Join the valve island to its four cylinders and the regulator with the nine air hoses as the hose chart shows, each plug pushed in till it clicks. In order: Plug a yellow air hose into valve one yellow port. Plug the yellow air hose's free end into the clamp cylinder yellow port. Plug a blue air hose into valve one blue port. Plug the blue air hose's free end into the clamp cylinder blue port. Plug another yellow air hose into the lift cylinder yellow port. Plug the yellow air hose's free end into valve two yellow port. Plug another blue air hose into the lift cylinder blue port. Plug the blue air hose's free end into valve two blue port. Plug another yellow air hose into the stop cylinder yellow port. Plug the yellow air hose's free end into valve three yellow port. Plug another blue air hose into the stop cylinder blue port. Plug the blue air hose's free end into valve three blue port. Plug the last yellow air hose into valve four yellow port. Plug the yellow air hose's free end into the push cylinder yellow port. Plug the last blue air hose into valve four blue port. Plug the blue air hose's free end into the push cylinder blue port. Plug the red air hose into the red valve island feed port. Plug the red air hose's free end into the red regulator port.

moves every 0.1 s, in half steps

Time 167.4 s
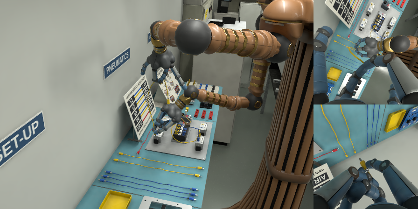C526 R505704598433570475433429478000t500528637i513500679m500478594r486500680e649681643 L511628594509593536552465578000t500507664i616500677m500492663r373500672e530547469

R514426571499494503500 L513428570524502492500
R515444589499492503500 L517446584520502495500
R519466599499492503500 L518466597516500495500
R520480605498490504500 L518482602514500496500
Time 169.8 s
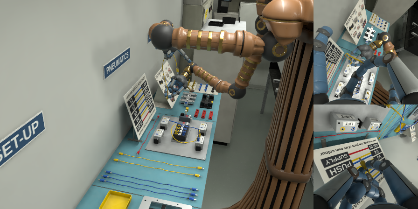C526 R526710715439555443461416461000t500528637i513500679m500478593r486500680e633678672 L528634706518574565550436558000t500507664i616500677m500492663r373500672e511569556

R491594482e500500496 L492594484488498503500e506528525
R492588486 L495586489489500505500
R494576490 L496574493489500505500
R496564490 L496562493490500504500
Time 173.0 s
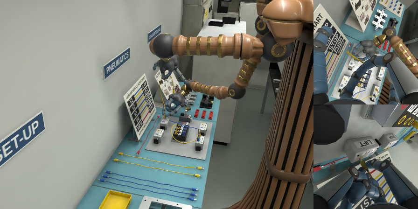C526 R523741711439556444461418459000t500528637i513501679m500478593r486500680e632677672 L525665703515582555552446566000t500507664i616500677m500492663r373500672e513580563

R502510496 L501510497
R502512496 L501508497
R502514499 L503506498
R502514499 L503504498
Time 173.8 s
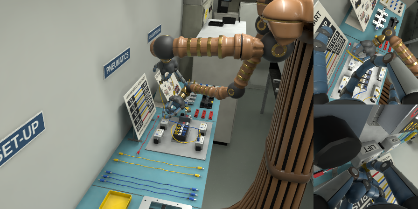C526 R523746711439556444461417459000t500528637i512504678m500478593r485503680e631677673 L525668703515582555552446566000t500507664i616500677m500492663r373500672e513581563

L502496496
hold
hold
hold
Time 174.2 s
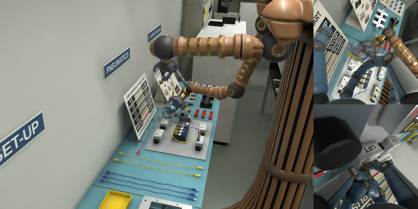C526 R523746711439556444461417459000t500528637i512504678m500478593r485503680e631677673 L526668703515582555552446566000t500507664i616500677m500492663r373500672e513581563

hold
hold
hold
hold
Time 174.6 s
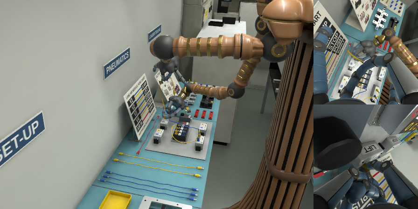C526 R523746711439556444461417459000t500528637i512504678m500478593r485503680e631677673 L525668703515582555552446566000t500507664i616500677m500492663r373500672e513581563

Ri492498495r508499495
Ri508500501r492500501
Ri508500501r492500501
R501500497i508499500r492499500
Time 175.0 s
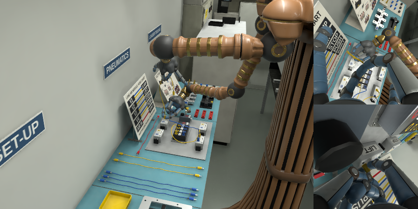C526 R523747711439556445461418459000t500528637i517504679m500478593r480503680e631677673 L525668703515582555552446566000t500507664i616500677m500492663r373500672e513581563

Ri508498500r492499500
Ri508497500r492498500
Ri509498500r494498499
Ri507498500
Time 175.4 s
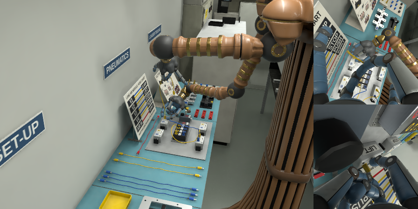C526 R523747711439557445461418459000t500528637i526502678m500478593r472501680e631677673 L526668703515582555552446566000t500507664i616500677m500492663r373500672e513581563

Ri509497501
Ri509496501
Ri508496502
Ri505495503
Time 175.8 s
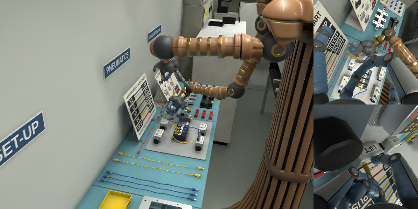C526 R523747711439556445461418459000t500528637i533501678m500478593r470501679e631677673 L525668703515582555552446566000t500507664i616500677m500492663r373500672e513581563

Ri500495502
Ri495494501
Ri493494500
Ri491494499
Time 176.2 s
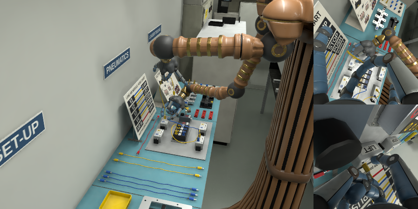C526 R524746711439556444461417459000t500528637i530501680m500478592r470501679e631677673 L526668703515582555552446566000t500507664i616500677m500492663r373500672e513581563

Ri492493498
Ri495493498
Ri501493498
Ri507493499
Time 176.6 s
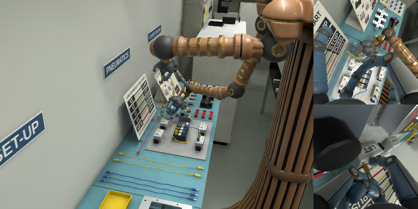C526 R523747711439556444461417459000t500528637i524500678m500478593r470501679e631677673 L525668703515582555552446566000t500507664i616500677m500492663r373500672e513581563

R508492505i508494499
R517478513i511496501
R522458517i512500503
R521438515i503504502
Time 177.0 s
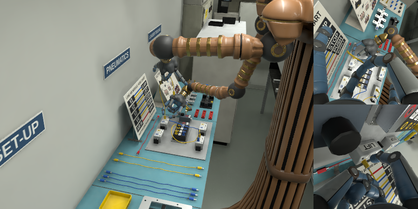C526 R526742714439557445461418459000t500528637i535496678m500477592r470500679e633677672 L525668703515582555552446566000t500507664i616500677m500492663r373500672e513581563

R516426511i496504501
R510418505i493503500
R507414503
R507414503 L501500497
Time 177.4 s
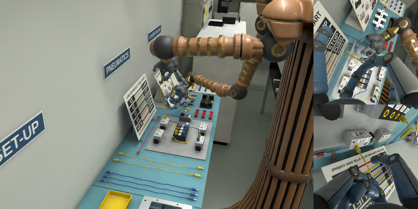C526 R529725716439557445460418459000t500528637i531500679m500478593r470500679e635678670 L525668703515582555552446566000t500507664i616500677m500492663r373500672e513581563

R508414505 L501502497
R509414504 L503504498
R511414503 L505506497
R513414499 L502508496
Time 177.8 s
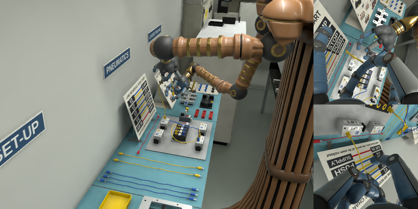C526 R531707717439557445460418459000t500528637i530500679m500477593r470500679e635678671 L525669703515582555552446566000t500507664i616500677m500492663r373500672e513582563

R524420490499498498500 L502508496
R539432476500500496500 L502508496
R547446466500500496500 L502506496
R551458461500500496500 L502506496
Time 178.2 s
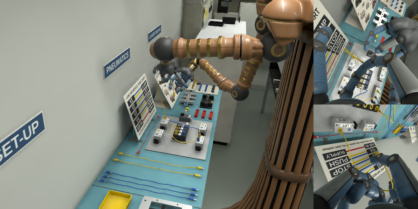C526 R538692713440559446458419458000t500528637i530500679m500478593r470500679e637679668 L525671703515582555552446566000t500507664i616500677m500492663r373500672e514583563

R546466464500500496500 L502504496
R536474471500498496500 L502502496
R523484481 L501500497
R511494491499498498500 L501500497
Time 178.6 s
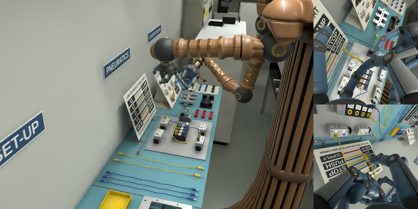C526 R546687707442561447455421458000t500528637i530500679m500477593r470500679e641680663 L526672703515582555552446566000t500507664i616500677m500492663r373500672e514584563

hold
hold
hold
hold
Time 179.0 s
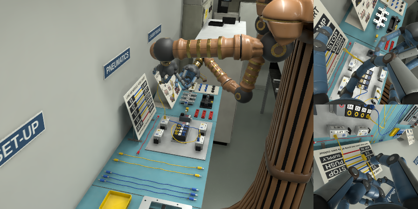C526 R546687707442561446455421458000t500528637i530500679m500478593r470500679e641680663 L525672703515582555552446566000t500507664i616500677m500492663r373500672e514584563

R502496496
R501496494
L502498496
hold
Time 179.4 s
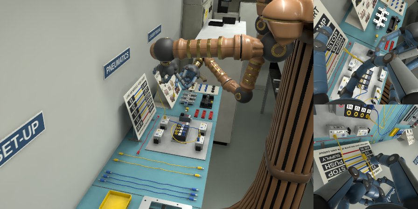C526 R546687707442561446455421458000t500528637i530500679m500477593r470500679e641680663 L525672703515582555552446566000t500507664i616500677m500492663r373500672e514584563

hold
hold
hold
hold
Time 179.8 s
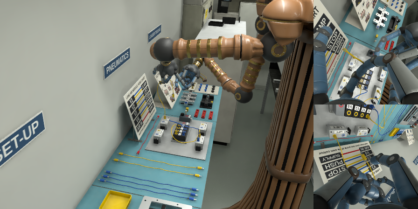C526 R546687707442561446455421458000t500528637i530500679m500477592r470500679e641680663 L525672703515582555552446566000t500507664i616500677m500492663r373500672e514584563

hold
hold
hold
hold
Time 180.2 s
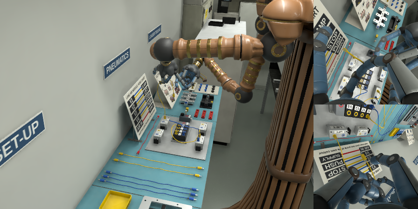C526 R546687707442561446455421458000t500528637i530500679m500477593r470500679e641680663 L525672702515582555552446566000t500507664i616500677m500492663r373500672e514584563

hold
hold
hold
hold
